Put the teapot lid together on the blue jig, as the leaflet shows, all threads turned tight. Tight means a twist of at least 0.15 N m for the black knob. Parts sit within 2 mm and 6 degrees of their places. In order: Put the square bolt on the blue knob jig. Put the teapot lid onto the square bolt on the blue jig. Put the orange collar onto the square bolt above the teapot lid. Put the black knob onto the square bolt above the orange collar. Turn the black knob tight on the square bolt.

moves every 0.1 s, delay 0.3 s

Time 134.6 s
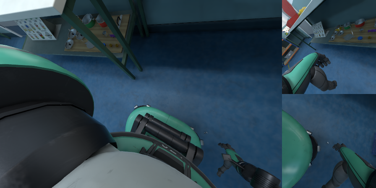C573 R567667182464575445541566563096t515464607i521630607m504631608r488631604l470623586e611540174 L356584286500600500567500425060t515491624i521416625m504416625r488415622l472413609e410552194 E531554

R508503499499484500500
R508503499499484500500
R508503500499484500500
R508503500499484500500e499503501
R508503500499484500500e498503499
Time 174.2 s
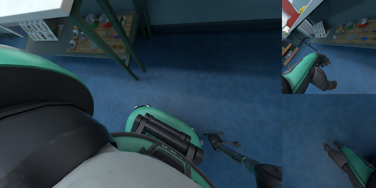C573 R587720219520564574521571433048t568588586i534646593m506656599r477648593l450623582e570589200 L356584286500600500567500425060t515491624i521416625m504416625r488415622l472413609e410552194 E531554

Rm499502498r503500500l507500502
Rt494504498m499501499r503500501
Rt497502499m499501498r503498503
Rm498501498
Rt501500499r503495505
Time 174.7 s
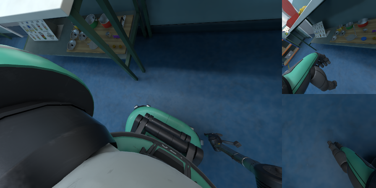C573 R587720219520564574521571433031t558602575i527644596m505653603r480647595l458623584e570589200 L356584286500600500567500425060t515491624i521416625m504416625r488415622l472413609e410552194 E531554

Rm497502497r503500499
Rt501500500
Rt499500500m497502496r503504494
Rm497502496r503504493
Rt500500501m496502495r503505493
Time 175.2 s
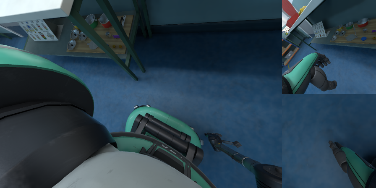C573 R587720219520564574521571433029t556604574i527644597m506652604r482640603l460623585e570589200 L356584286500600500567500425060t515491624i521416625m504416625r488415622l472413609e410552194 E531554

Rt498501500m496503494r503503493
Rm496503494r503501497
Rm496503494r504501497
Rm496504493
R500499500t501500500m496501497r503501499
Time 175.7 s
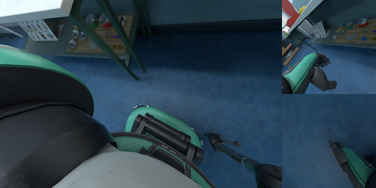C573 R587720219520564574521571433030t556604575i527644597m505654601r482644597l460623585e570589200 L356584286500600500567500425060t515491624i521416625m504416625r488415622l472413609e410552194 E531554

R500498500m496499501
R500497500r503500501
R500496500m496497504r503500501
R500496500t501500500m499497504r500499503
R500496500m502501502r498498503
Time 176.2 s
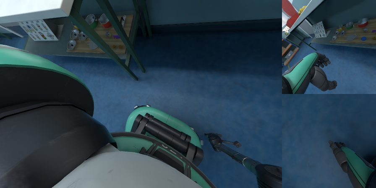C573 R587719219520564574521571433032t556604574i527644597m504658593r483645595l460623585e571588200 L356584286500600500567500425060t515491624i521416625m504416625r488415622l472413609e410552194 E531554

R500495500m503501501r498498503
R500495500t498500500m502498504r498500501
R500496500t499500500
R500497500m501498503
hold
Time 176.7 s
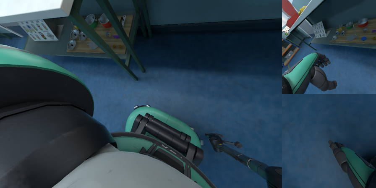C573 R587717219520564574521571433032t557604574i527644597m503657597r483644598l460623585e575587199 L356584286500600500567500425060t515491624i521416625m504416625r488415622l472413609e410552194 E531554

R500499500
hold
hold
R500497500
R500494500
